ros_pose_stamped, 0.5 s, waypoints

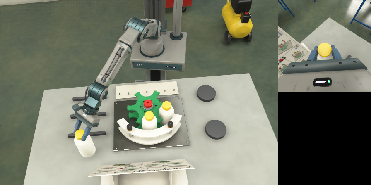R 811 -237 224, 60 -37 -71, -52 -85 0, 44. Base. Camera 1331 177 1259, -60 -14 -79, -14 99 -7
pose: {position: {x: 0.8111, y: -0.2368, z: 0.2239}, orientation: {x: 0.890, y: -0.252, z: 0.367, w: 0.102}}
gripper: {position: 0.0440}
base: {forward: 0.0000, left: 0.0000, turn_left: 0.000}

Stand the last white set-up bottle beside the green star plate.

pose: {position: {x: 0.6848, y: -0.1171, z: 0.3076}, orientation: {x: 0.862, y: -0.333, z: 0.357, w: 0.138}}
gripper: {position: 0.0340}
base: {forward: 0.0000, left: 0.0000, turn_left: 0.001}
